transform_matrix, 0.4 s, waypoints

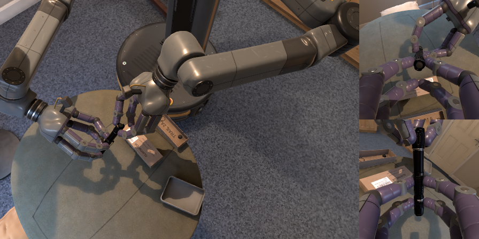R 647 294 101, -31 88 -37, 74 46 49, 11, tips 22 -16 176, 22 15 175, -22 16 175, -22 -18 175. L 571 319 165, 59 -14 -79, -34 -94 -9, 16, tips 22 17 176, 22 -17 176, -22 -9 172, -22 8 172. Camera 731 563 894, -35 -19 -92, -67 74 10
right matrix: -0.598 0.741 -0.306 0.647 0.127 0.465 0.876 0.294 0.791 0.485 -0.372 0.101; gripper: 0.011; thumb: 0.022 -0.016 0.176; index: 0.022 0.015 0.175; middle: -0.022 0.016 0.175; ring: -0.022 -0.018 0.175
left matrix: 0.733 -0.337 0.591 0.571 -0.320 -0.937 -0.137 0.319 0.601 -0.089 -0.795 0.165; gripper: 0.016; thumb: 0.022 0.017 0.176; index: 0.022 -0.017 0.176; middle: -0.022 -0.009 0.172; ring: -0.022 0.008 0.172

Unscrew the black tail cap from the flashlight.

right matrix: -0.596 0.742 -0.305 0.647 0.129 0.464 0.877 0.293 0.792 0.484 -0.372 0.101; gripper: 0.000; thumb: 0.021 0.008 0.165; index: 0.023 -0.020 0.155; middle: -0.021 -0.022 0.153; ring: -0.021 0.017 0.157
left matrix: 0.762 0.259 0.594 0.570 0.414 -0.899 -0.140 0.303 0.498 0.352 -0.793 0.168; gripper: 0.001; thumb: 0.022 0.007 0.172; index: 0.022 -0.002 0.169; middle: -0.022 -0.005 0.170; ring: -0.022 0.003 0.170
